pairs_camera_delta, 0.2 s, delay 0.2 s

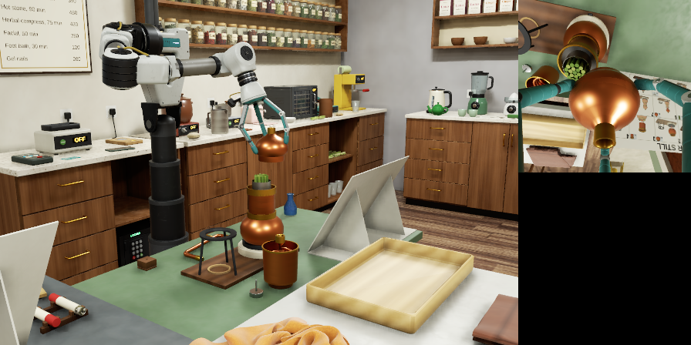R 34 -83 1583, 32 95 3, 81 -30 50, 94, tips 0 -53 199, 46 28 199, -47 28 199. Base. Camera 1292, -1 -98 -20

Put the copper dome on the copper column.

position x=-33 y=+31 z=-44 rotation rx=-0.2 ry=+4.9 rz=+0.7 grip=-15 thumb thumb_x=+0 thumb_y=+30 thumb_z=-4 index index_x=-38 index_y=-24 index_z=-8 middle middle_x=+38 middle_y=-26 middle_z=-9 | base forward=+0 left=+0 turn_left=+0.0
